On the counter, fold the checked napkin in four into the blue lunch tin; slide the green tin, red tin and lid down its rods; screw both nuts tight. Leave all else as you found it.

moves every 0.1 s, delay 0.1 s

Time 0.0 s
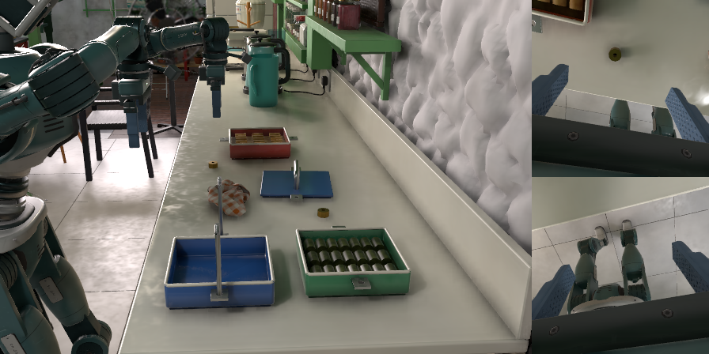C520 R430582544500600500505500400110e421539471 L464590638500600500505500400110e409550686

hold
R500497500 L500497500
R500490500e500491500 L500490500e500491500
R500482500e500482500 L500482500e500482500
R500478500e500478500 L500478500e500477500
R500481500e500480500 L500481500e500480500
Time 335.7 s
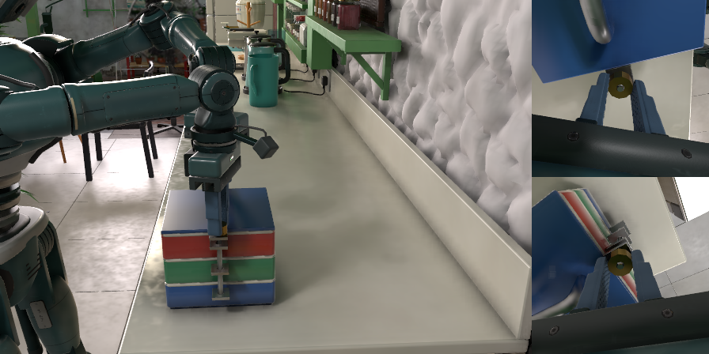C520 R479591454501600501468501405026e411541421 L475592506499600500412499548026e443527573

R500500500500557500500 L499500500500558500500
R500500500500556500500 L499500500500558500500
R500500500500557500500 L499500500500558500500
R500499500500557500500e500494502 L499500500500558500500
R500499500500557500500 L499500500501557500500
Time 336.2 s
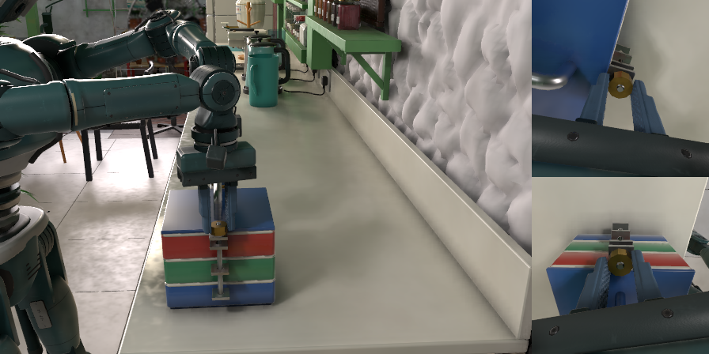C520 R479591454500600500402500479026e411539422 L475592506499600499496500600026e445532575

R500499500500556500500 L499500500501557500500e501504499
R500499500501557500500 L499500500501558501500
R500499500501557500500 L499500500500558501500
R500499500500557500500 L499500500500558500500
R500499500500557500500e499492502 L499500500500558500500
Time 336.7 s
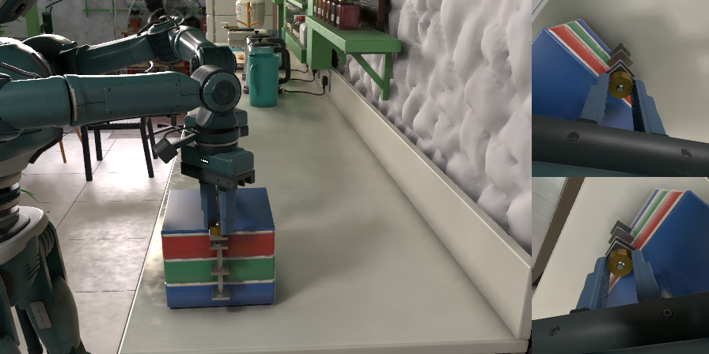C520 R479592454500600500431500573026e411537422 L475592506499600500583501555026e446535575

R500499500500557500500 L499500500500557500500
R500499500500557500500 L499500500500557500500
R500499500500556500500 L499500500500557500500
R500499500500557500500 L499500500500557500500
R500499500501557500500 L499500500500557500500
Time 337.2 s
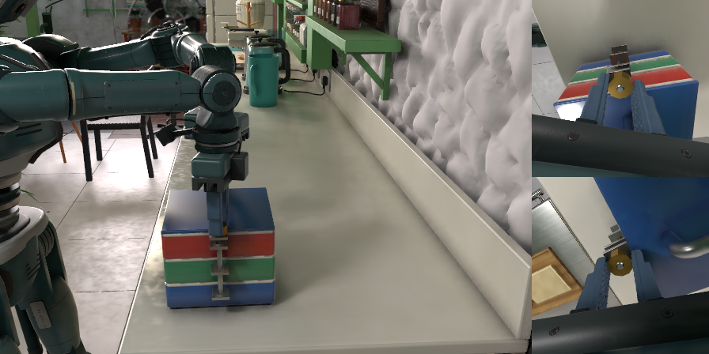C520 R479592454500600501527499596026e411535423 L475592506499600500590501457026e447538575

R500499500500557500500e498494501 L499500500500557500500
R500499500500556500500 L499500500500557500500
R500499500500556500500 L499500500500557500500
R500499500500557500500e498492502 L499500500500558500500
R500498500500557500500 L499500500500558500500
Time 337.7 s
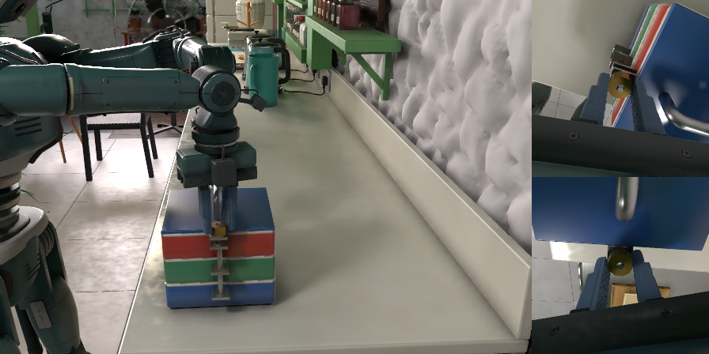C520 R479592454500600501596500527026e411532423 L475592506499600500510500401026e448541575

R500498500500553500500 L499500500500553500500
R500498500500534500500 L499500500501534500500
hold
L499500500500503500500
hold
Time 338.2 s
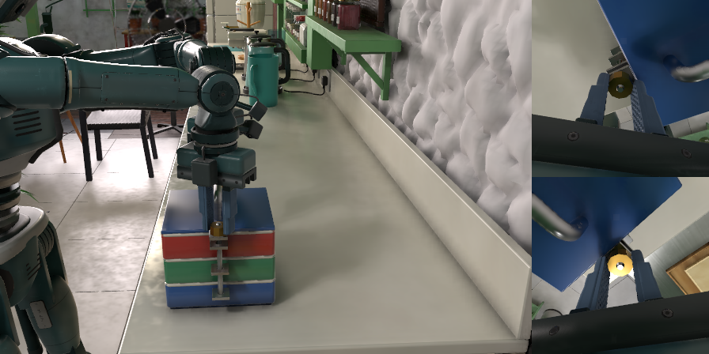C520 R479592454500600501590500457026e410530424 L475592506500600500442500418026e448542576

hold
R500498500500500500511 L499500500500500500511
hold
hold
hold
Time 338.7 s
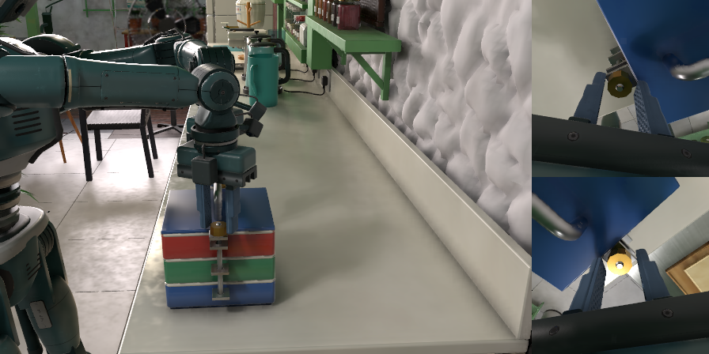C520 R480591454501600501590500457037e410530424 L475592506500600500442500419037e448542576

R500501499500496500500 L500500500500496500500
R500501500500477500500 L500500501500477500500
R499501500500457500500 L500499501500456500500
R499500500500446500500 L500499500500445500500e498492500
R500500500500444500500 L500500500500444500500
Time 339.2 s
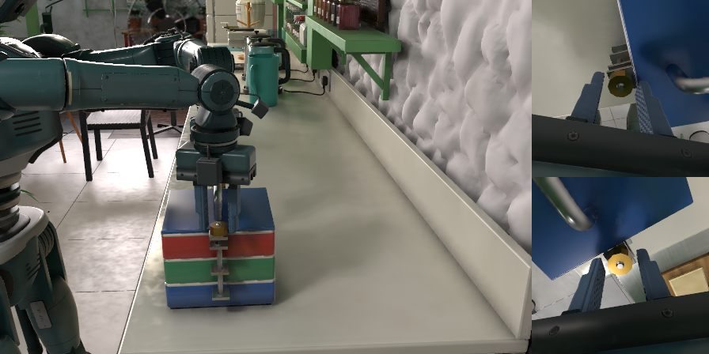C520 R479591454500600502599500487037e410531424 L475592506499600500470500404037e448542576

R500500500500443500500e501503500 L500500500500444500500
R500501500500443500500 L500500500500443500500
R500500500500444499500 L500500500500443500500
R500500500500444499500 L500500500500444500500
R500500500500443500500 L500500500500443500500
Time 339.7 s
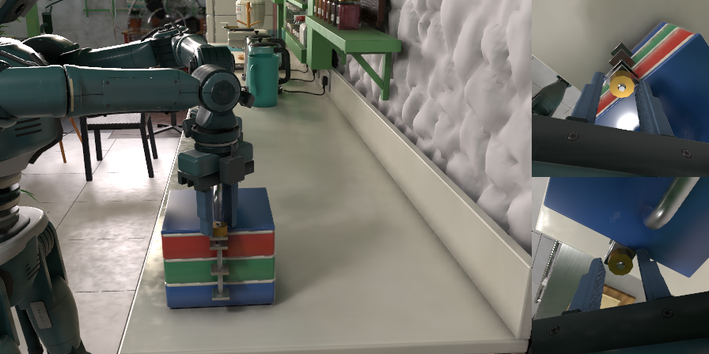C520 R479591454500600502563499578037e411534423 L475592506499600501566501425037e447539575

R500500500500443500500 L500500500500443500500
R500500500500443500500e501502500 L500500500500443500500
R500500500500443500500 L500500500500444500500
R500500500500443500500 L500499500500444499500
R500500500500444500500 L500500500500443499500
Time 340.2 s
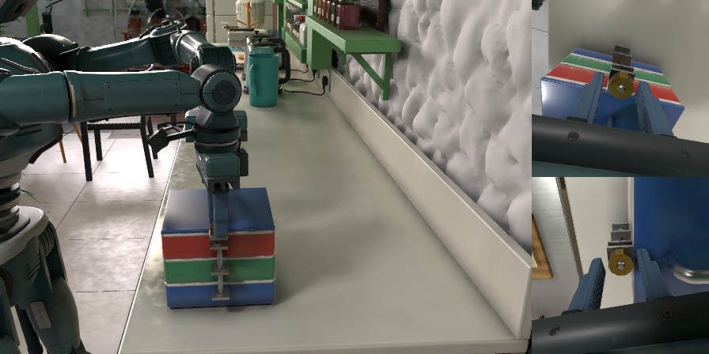C520 R479591454499600501465499594037e411536422 L475592506498600500598502518037e447537575

R500500499500443499500 L500500500500443500500e497491499
R500500500500443499500 L500500500500443500500
R500500500500443500500e500500500 L500499500500443500500
R500500500500444500500 L500500500500444500500
R500500500500444500500 L501500500500444500500
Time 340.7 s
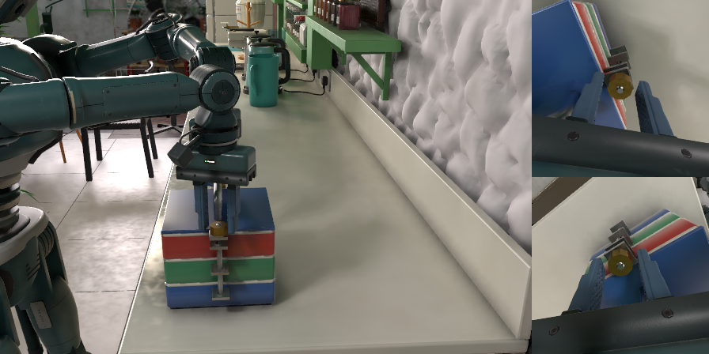C520 R479591453500600501402500518037e411538422 L474592506498600500535500594037e446533574

R500501500499443500500 L500500500500443500500
R500500500500443500500 L500499500500443499500
R500500501500443500500 L500500500500444499500
R500500500500444500500 L500500500500444500500
R500500500500444500500e500500500 L500500499499443500500
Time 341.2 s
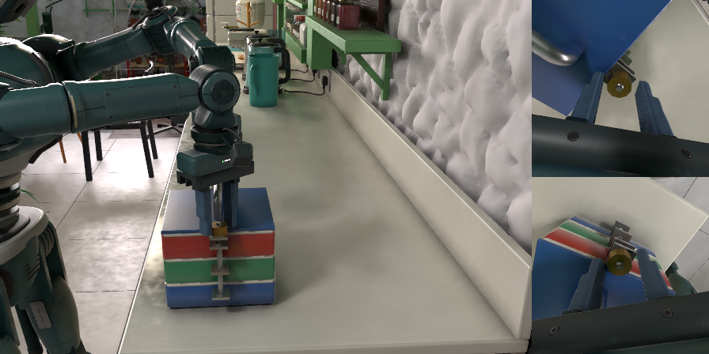C520 R479591453501600500434501425037e411541421 L475592506499600500438499579037e444529574

R500500500500444500500 L500500500500443500500
R500500500500447500463 L500500500500447500463e494489495
R500500500500466500500 L500499500500466500500
R500500500500487500500
hold
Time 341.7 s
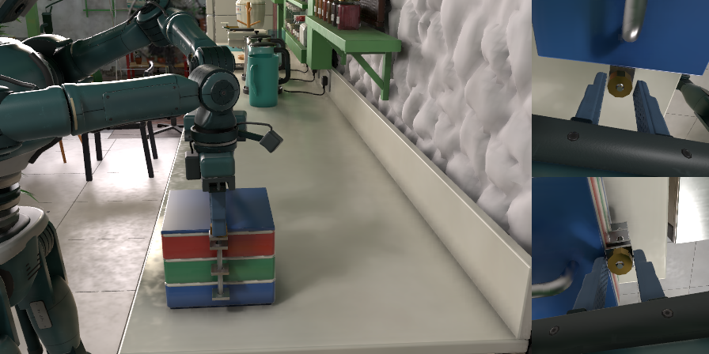C520 R479591454501600501517501401026e411541421 L475592506499600500400499500027e442524572

R500500500499503500500 L499500500500504500500
R500500500500521500500 L499500500500522500500
R500500500500541500500 L499500500500541500500
R500500500500552500500 L499500500500551500500
R500500500500553500500 L499500500500554501500
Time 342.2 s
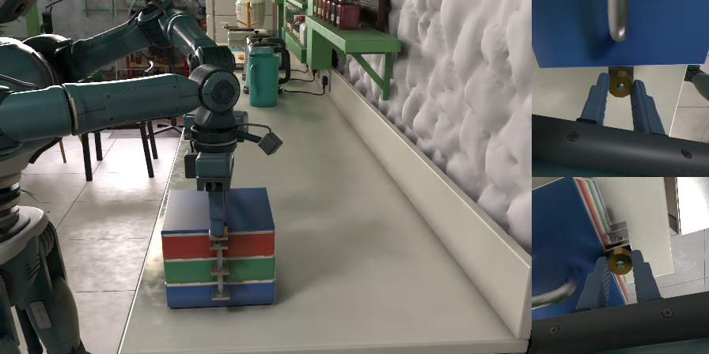C520 R479591454501600501490501401025e411541421 L475592506499600500404499527025e443526573

R500500499500553500500e500495501 L499500500500554501500
R500500499500553500500 L499500500500554500500
R500500499500554500500 L499500500500554500500
R500500499500553500500 L499500500501554500500
R500500499500553500500e501495502 L499500500501554500500
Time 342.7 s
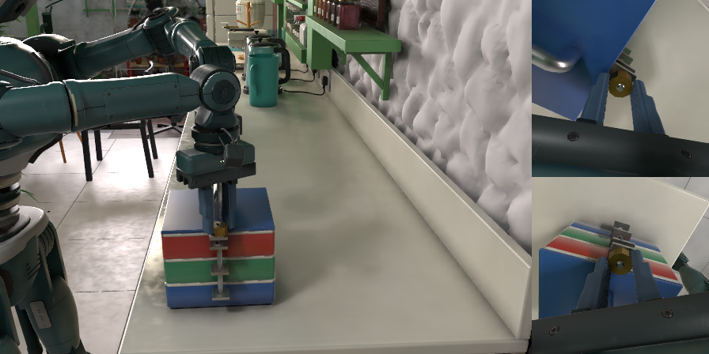C520 R479591454500600501412500452025e411540421 L475592506499600499467500594025e445530574

R500500499500553500500 L499500500501554501500
R500500499500553500500 L499500500500554501500
R500500499500554500500 L499500500500554500500
R500500499499554500500 L499500500500553500500
R499500499499553501500e500494502 L499500500500553500500
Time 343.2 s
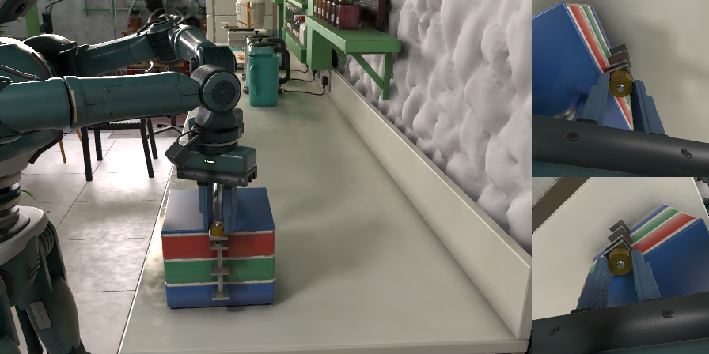C520 R479591454500600501410500545025e411538422 L475592506499600500559501580025e446534575

R499500499500553500500 L499500500500554500500
R499500499500553500500 L499500500500554500500
R499499499500553500500 L499500500501553500500
R499499499500553500500e500494502 L499500500501553500500
R499499499500554500500 L499500500500554500500
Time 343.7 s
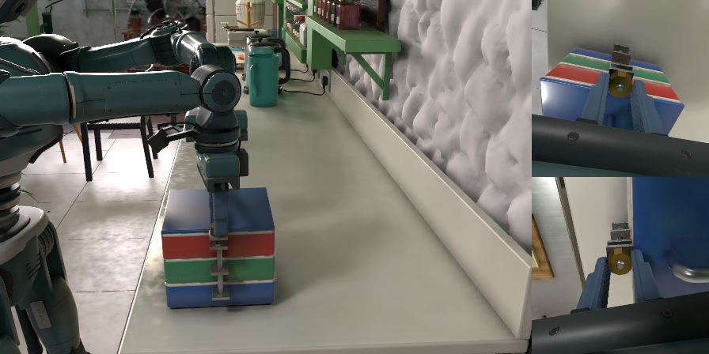C520 R480591454500600501486499599025e411536422 L475592506499600500600501497025e447537575

R499499500500554500500 L499500501500554501500
R499499500501553500500 L499500501500553501500
R500499500501553500500 L499500500500553500500
R500499500500554500500e499493502 L499500500500553500500e500501500
R500499500500554500500 L499500500500554500500
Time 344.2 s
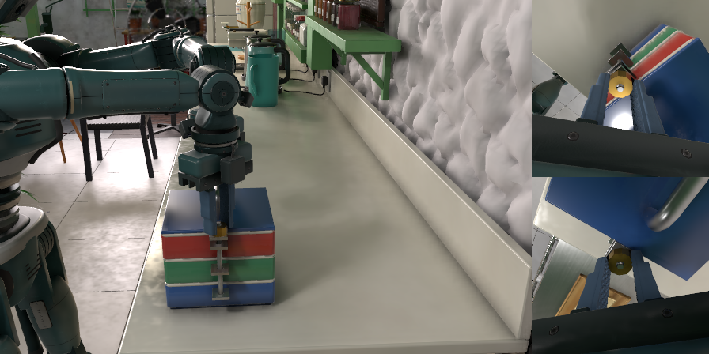C520 R479592454500600501573499569025e410534423 L475592506499600500555500416025e448540575

R500499500500554500500 L499500500501554500500
R500499500501552500500 L499500500501551500500
R500499500501534500500 L500500500500533500500
L500500500500514500500
R500499500500503500500
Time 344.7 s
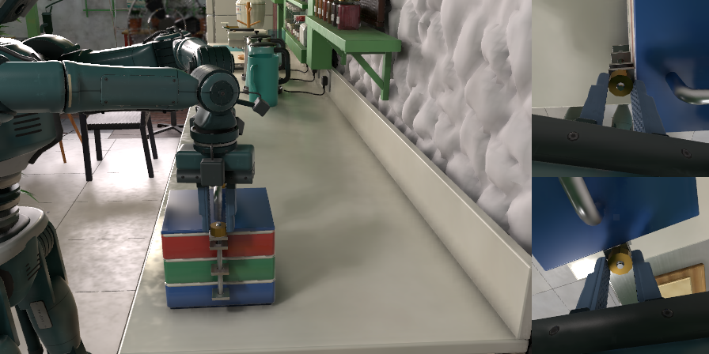C520 R479591454501600502600500491026e410532423 L475592506500600500474500403026e448541576

hold
R500499500500504500500 L500500500500504500500
R500500500500520500500e500494502 L500500500500519500500
R500500500500533500500 L500500500500533500500
R500500500500527500500 L499500500500527500500
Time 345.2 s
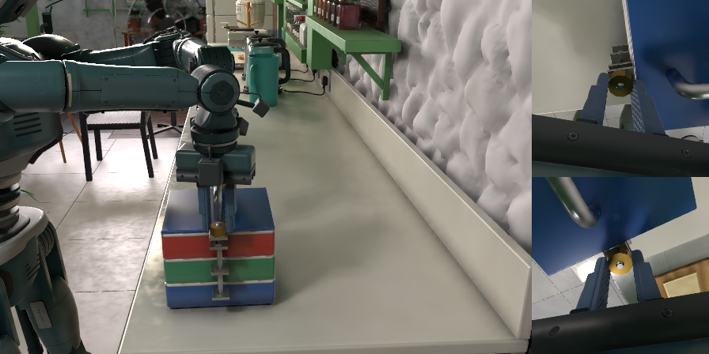C520 R479591454501600502598500479026e410531424 L475592506500600500463500407026e448541576

L500500500500512500500
hold
hold
R500500500500500500524 L500500499500500500524
hold
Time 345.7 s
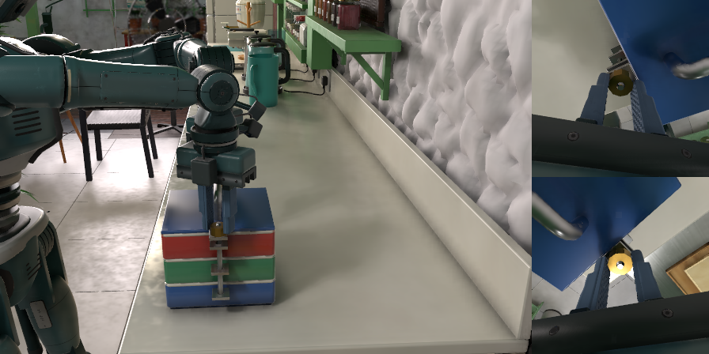C520 R479591454501600501590500457026e410530424 L475592506500600500442500419026e448542576

hold
hold
hold
hold
R500497500 L500498500
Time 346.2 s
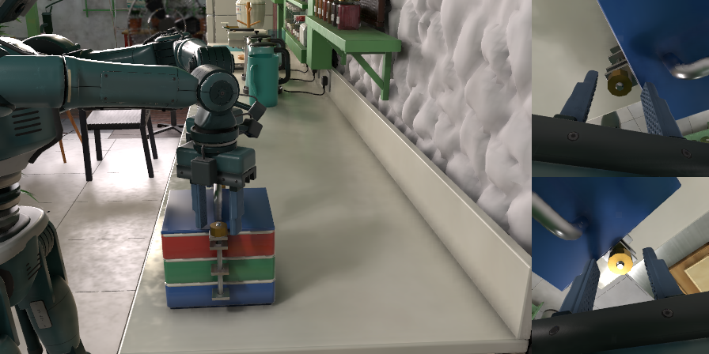C520 R479591454501600501590500457050e410530424 L475592506499600500442500419050e448542576

R500484500 L500485500
R499471500 L499471501
R495466499 L495466503
R489468497 L490468505
R480474493 L482474510
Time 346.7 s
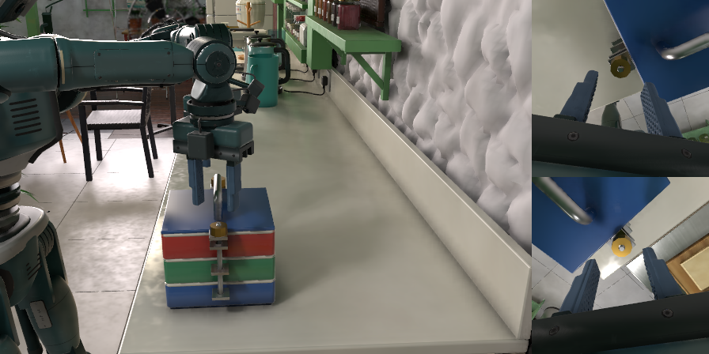C520 R478580453501600501590500457050e409526424 L473580507500600500442500419050e447537576

R471480491 L474479515
R463483489 L467483519
R463486489 L466486520
R476492493 L478492513
R491498498 L492497505
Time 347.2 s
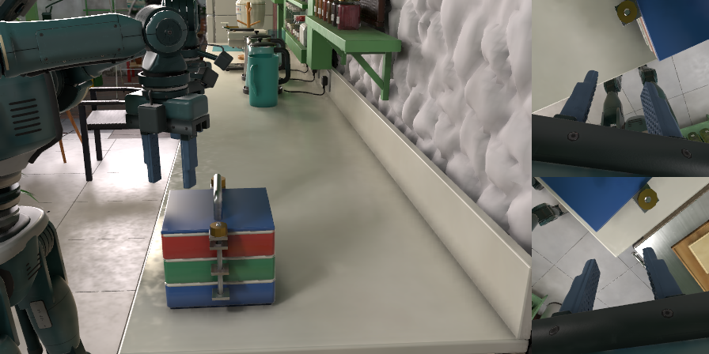C520 R462570448502600501590499457050e395524416 L459570516501600500442500419050e447531587

R500501500
hold
hold
hold
hold
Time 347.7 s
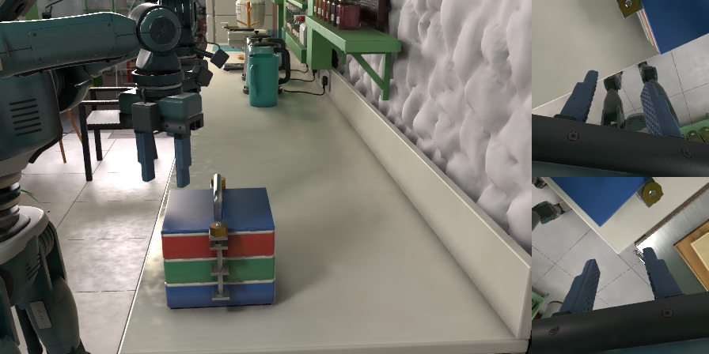C520 R461570448501600501590500457050e394524415 L458570516500600500442500419050e447530588

L500501499
hold
hold
hold
hold
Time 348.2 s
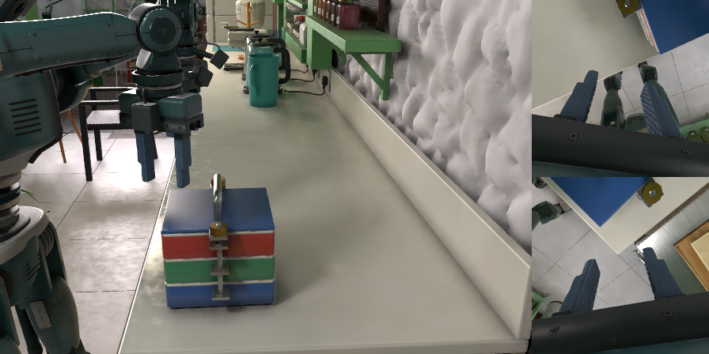C520 R461570448501600501590500457050e394524415 L458570516500600500442500419050e447530588

hold
hold
hold
hold
hold
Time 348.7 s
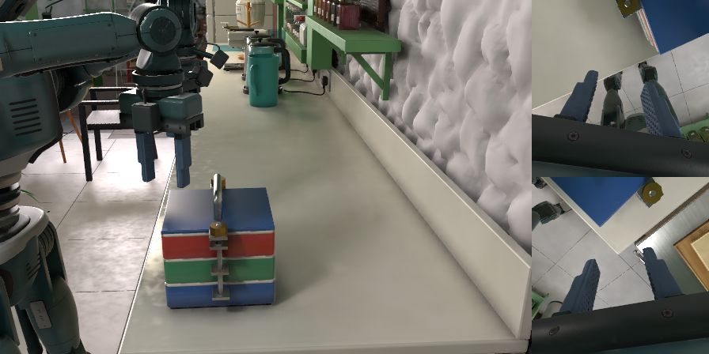C520 R461570448501600501590500457050e394524415 L458570516500600500442500419050e447530588

done
